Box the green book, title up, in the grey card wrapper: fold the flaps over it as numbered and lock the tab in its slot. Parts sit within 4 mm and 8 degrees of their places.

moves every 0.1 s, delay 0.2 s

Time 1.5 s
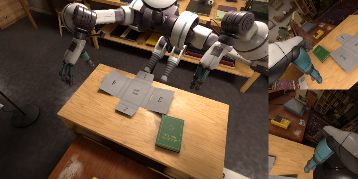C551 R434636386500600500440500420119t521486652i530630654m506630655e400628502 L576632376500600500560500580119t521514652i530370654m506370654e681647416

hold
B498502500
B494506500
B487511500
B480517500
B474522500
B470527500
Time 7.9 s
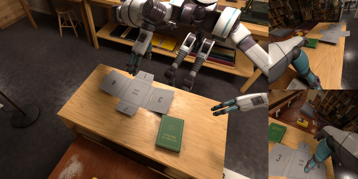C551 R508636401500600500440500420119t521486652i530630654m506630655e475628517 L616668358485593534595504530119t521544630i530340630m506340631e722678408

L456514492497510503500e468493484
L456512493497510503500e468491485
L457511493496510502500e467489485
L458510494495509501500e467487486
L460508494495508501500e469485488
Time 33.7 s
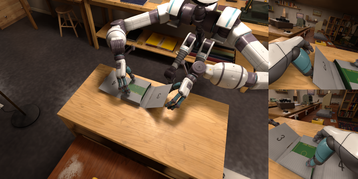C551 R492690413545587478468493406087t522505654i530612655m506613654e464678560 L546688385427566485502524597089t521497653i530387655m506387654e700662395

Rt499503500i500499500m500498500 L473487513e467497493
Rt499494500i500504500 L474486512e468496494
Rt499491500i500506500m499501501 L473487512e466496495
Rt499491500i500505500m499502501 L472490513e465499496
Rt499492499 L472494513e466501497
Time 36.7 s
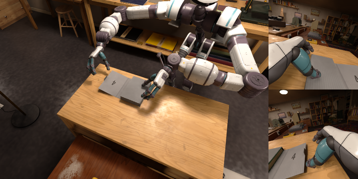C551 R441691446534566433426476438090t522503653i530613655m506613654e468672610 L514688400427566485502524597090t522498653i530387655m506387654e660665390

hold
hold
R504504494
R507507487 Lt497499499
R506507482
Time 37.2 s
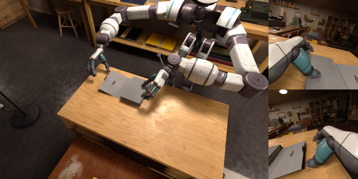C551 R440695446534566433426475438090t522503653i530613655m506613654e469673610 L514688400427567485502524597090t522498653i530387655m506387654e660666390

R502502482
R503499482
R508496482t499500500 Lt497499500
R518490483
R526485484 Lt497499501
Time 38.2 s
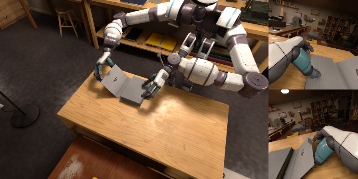C551 R457689429534566433426476438090t521503653i530613655m506613654e467682596 L514687400427567485502524597090t521497654i530387655m506387654e660665390

R524487488
R525485488t500499499
R526487487501500500500
R527491486503501499500 Lt497500499
R526497486504502497500e499503476
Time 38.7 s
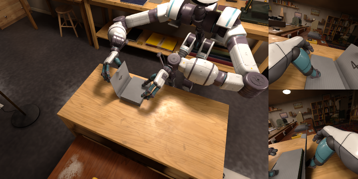C551 R472682422534567434426476438090t521503653i530613655m506613654e466685586 L514687400427567485502524597089t521497654i530387655m506387654e660665390

R523502488506504496500
R519505491508505496500t501500501
R513507493511506495500
R508509495513508493500
R505509497514509493500 L501498499t498499500
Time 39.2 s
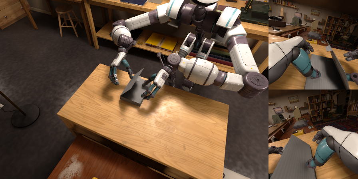C551 R483682417534571439421486440090t521503653i530613655m506613654e466687576 L514688400427567485502524597090t521497653i530387655m506387654e660665390

R504509498515509493500 L502495498
R505508499515509492500t501499500e499490472 L506493497e507493499
R506508499515509492500 L511493495t501500500e512492499
R507508499516509492500t501499500 L516495492t502500500e519494499
R507509499516509492500 L519497489e523497500
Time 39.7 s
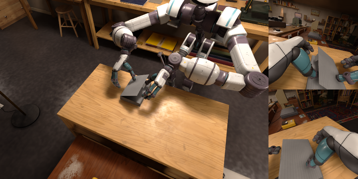C551 R486688416537581454412515455090t521503654i530613655m506613654e466683559 L516685399427567485502524597089t519497653i530387655m506387654e663663390

R507508499514509493500 L519501486e524499501
R507507499512508494500 L516504485e523500501
R506505499510506496500 L510510485e518502501
R505504499508504498500 L503515484
R504502499504502500500t500500499 L497518487
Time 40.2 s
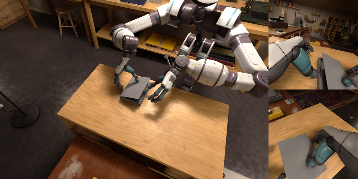C551 R490691417541585466410533473090t522503654i530613655m506613654e467681548 L525686392427567485502524597089t521497653i530387655m506387654e672663390

R502503499501501501500 L493518491
R501501500499501502500 L492510497
L494503501
L497500502
hold
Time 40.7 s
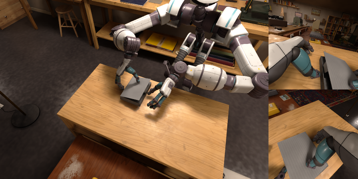C551 R491692417540586469409534478090t522502653i530613655m506613654e468680544 L522693388427567485502524597089t521497653i530387655m506387654e673667391

Rt500500501
hold
R500501500 L500499499
R500501500500500501500t499500500 L499494497e500494499
R501501500499501502500 L498488495e499491499
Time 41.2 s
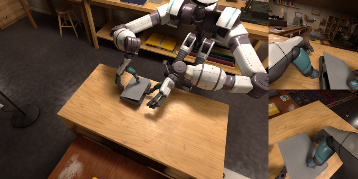C551 R491692417540586469409534478090t522502653i530613655m506613654e468680544 L522693388427567485502524597089t521497653i530387655m506387654e672667391

R501501500499501503500 L498487496e499492499
R501502500499501503500t500501500 L498489497e498494499
L497494499
R500501500500500502500 L497497500
R500501500500500502500 L498500501
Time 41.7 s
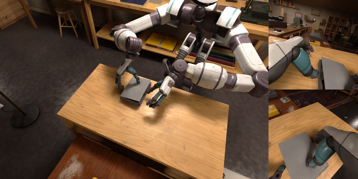C551 R492693417536587467407530478090t521502653i530613655m506613654e468680544 L521688386427567485502524597089t521497653i530387655m506387654e672664390

R501501500
R501501500499501501500 Lt500501500
R501502500499501502500
L499501500
R502503499500500502500t499501500
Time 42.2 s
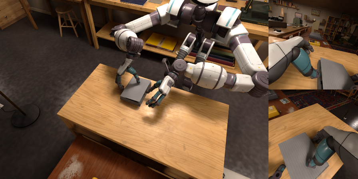C551 R491693417534588466406528479090t521503653i530613655m506613654e468680544 L520688387427567485502524597089t521497653i530387655m506387654e671663390

R501503499500500502500 L499500500t501501500
L499500500t501502501
hold
Lt502502500
hold
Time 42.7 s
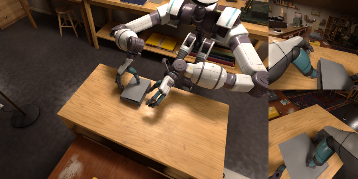C551 R491692417533588466406527479090t521502653i530613655m506613654e468680544 L520687387427567485502524597089t520496654i530387655m506387654e671663390

R501503499500500500500
R501502499501499499500
R500502499501499498500 Lt502503500
L499500501
hold
hold
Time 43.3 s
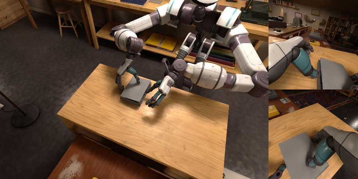C551 R492693416535588467407529478090t521503653i530613655m506613654e468681544 L520688387427567485502524597090t522498653i530387655m506387654e671664390

R500500500 Lt502501500
hold
hold
R500501501500500501500 L499500499
R500501501499501502500 Lt501500500
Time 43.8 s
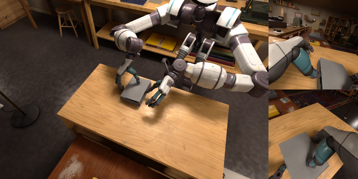C551 R492693416535588467407529478090t521503653i530613655m506613654e468681544 L520687387427567485502524597090t521498653i530387655m506387654e671664390

R500501500499501503500 L499500499
R500502500499501503500
Lt502499500
Rt500501500
L499500499
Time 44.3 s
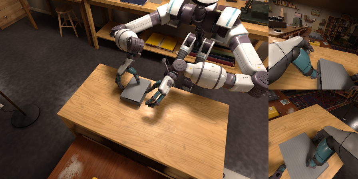C551 R491693417532588466406526479090t521502653i530613655m506613654e468681544 L520687386427567485502524597091t521498653i530387655m506387654e670664390

Lt503499500
hold
hold
L500499500t503499500
R500501500500500501500 L500498500
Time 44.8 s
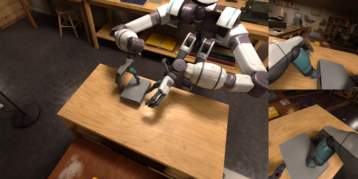C551 R491693417532588466406526479090t521502653i530613655m506613654e468681544 L520687386427567485502524597090t521497653i530387655m506387654e670664390

L499498500
hold
R499501500 L499500500t499501500
L500499500t498501500
L501497500
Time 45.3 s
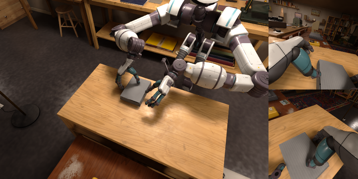C551 R491693417531589466406525479090t521503653i530613655m506613654e468681544 L519687386427567485502524597089t524497653i530387655m506387654e670663390

L502494499
L499493500
L495493502
L492496504e491496499
L491499504e491496499
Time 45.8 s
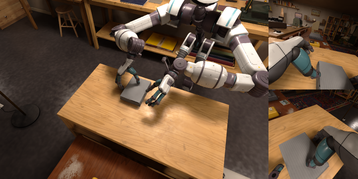C551 R491693417531589466405525479090t521503653i530613655m506613654e468681545 L519684386427567485502524597090t522497653i530387655m506387654e670663390

L494501503
hold
hold
Rt501501501
hold
R500501500500500501500 L500503501
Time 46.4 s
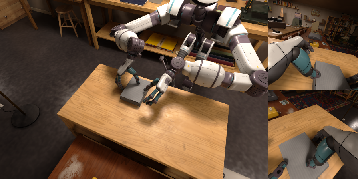C551 R491693417531589466405525479090t521503653i530613655m506613654e468681545 L517684388427567485502524597090t522498653i530387655m506387654e667662390

R501501500499500502500 L500506501
L500508501
R501501500500500502500t500500499 L499509501
L499509501
Rt499500499 L500508500t499500500
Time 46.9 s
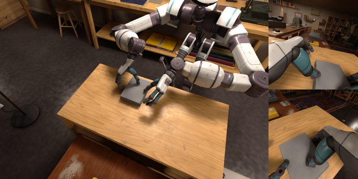C551 R491694417530589465405523479090t522503654i530613655m506613654e468681545 L517686388427567485502524597090t522498653i530387655m506387654e667663390

Rt499499500
Lt497501500
R498500500500500498500 L500500499t496501500
R498500500500500497500 L501495499t495501500
R498499500501500497500 L501491498t495501500e501493499
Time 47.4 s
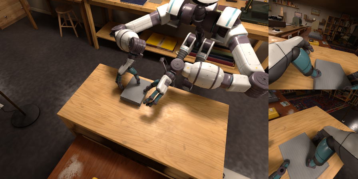C551 R491694417529589465405523479090t521502653i530613655m506613654e468681545 L517688388427567486502523597089t524496653i530387655m506387654e667664390

R499498500501499497500 L502489499t498501500e501491499
L502492499t501500500
hold
hold
Lt501500500
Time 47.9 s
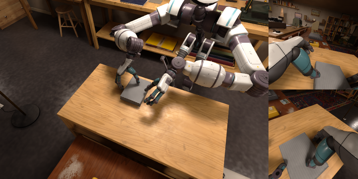C551 R491693417533588466406527478090t521502653i530613655m506613654e468681545 L518684388427567485502524597090t520498653i530387655m506387654e668662390

R499500500 L501500502
R494499502498499501500 L505500512
R488499504496498502500 L510500524e502501500
R482498506495496502500 L515500536e501501500
R479497507494495503500 L517500543e500503500
R481499506 L515503544e494505501
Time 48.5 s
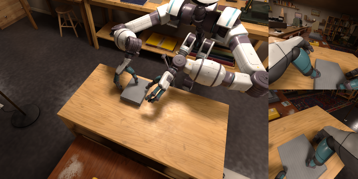C551 R488693418532588464406524475090t521502653i530613655m506613654e467681548 L520684394427566485502524597090t521497653i530387655m506387654e668662390

R487501505497499501500 L512506541e490506501
R492504503 L507512531e489508501
R494506502 L502516519e491510501
R496504501 L499517509e495509501
L498515502
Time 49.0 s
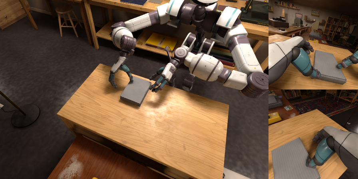C551 R480694420532586460407521470090t521502653i530613655m506613654e465682557 L527688414427566484502524597090t521497653i530387655m506387654e665666390

R500501500 L497510497
Rt499502500 L496505494
L497501494
L498500496
Rt499502500
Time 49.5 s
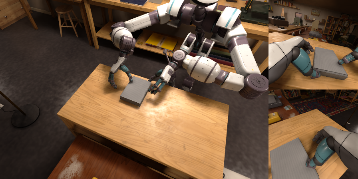C551 R479694420532586460407521471091t522502653i530613655m506613654e465682557 L525693414427567485502524597090t521498653i530387655m506387654e664669391

L501499501
Rt499502500 L504498504
L506498506
Rt498503500 L504499504
hold
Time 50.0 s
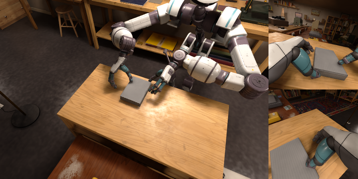C551 R479694420532586460407521471091t522502653i530613655m506613654e465682557 L526692414427567485502524597090t521498653i530387655m506387654e664669391

hold
R498497500t498503500 L502497499e503495499
R496493501 L506493497e507492499
R494486503 L510489495e512491499
R493482505t501499500 L513486495e515491499
R490477509t501498500 L518482494e521489499
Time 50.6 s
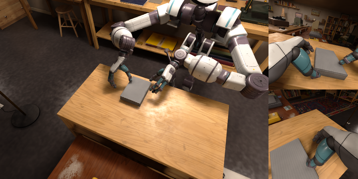C551 R479693420532586460407521471089t520504653i530613655m506613654e465681557 L528691414427566485502524597090t521498653i530387655m506387654e666667391

R487475513 L523479495e526487500
R483471517 L528477496e531485501
R482470519 L531475497e533484503
R485475517 L527480497e528487504
R489482513 L519486498e522491503
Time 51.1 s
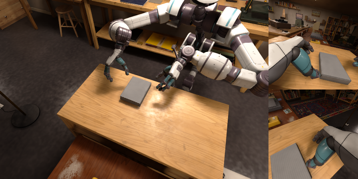C551 R472681426531586460407520471090t521503653i530613655m506613654e463675561 L538681412427566485502524597090t521498653i530387655m506387654e678661391

R494492506 L509493499e510495502
hold
hold
hold
hold
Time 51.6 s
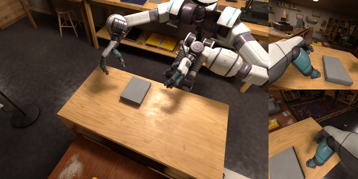C551 R468673431531586460407520470090t521503653i530613655m506613654e462671565 L547674411427567485502524597090t521498653i530387655m506387654e688657392

hold
hold
hold
hold
hold
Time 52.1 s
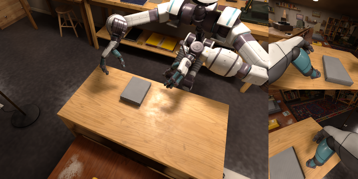C551 R468673431531586460407520470090t521503653i530613655m506613654e462671565 L547675411427567485502524597090t521498653i530387655m506387654e687657392

hold
hold
hold
hold
hold
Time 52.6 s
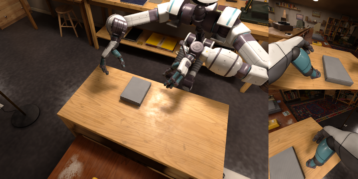C551 R468673431531586460407520470090t521503653i530613655m506613654e462671565 L547675411427567485502524597090t521498653i530387655m506387654e687657392

done
